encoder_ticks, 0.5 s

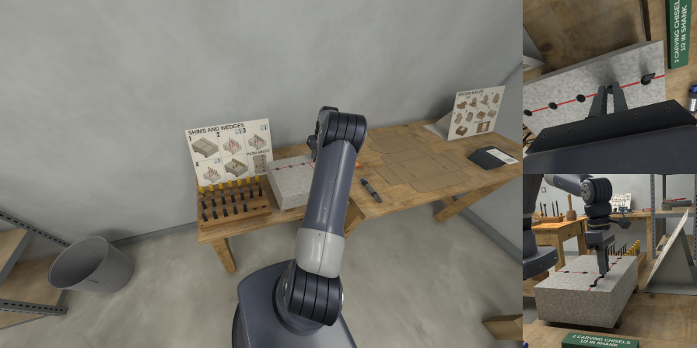R joints 31 57 49 0 73 -30, 581 -313 112, 2 0 -100, -2 -100 0, 14. Torso joints 494. Base. Camera 18 131 699, 65 -18 -74, -27 -96 0
2402,2691,2607,2054,2881,1705,14,494,0,0,2048

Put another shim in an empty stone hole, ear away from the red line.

2402,2696,2611,2053,2873,1710,26,494,0,0,2048
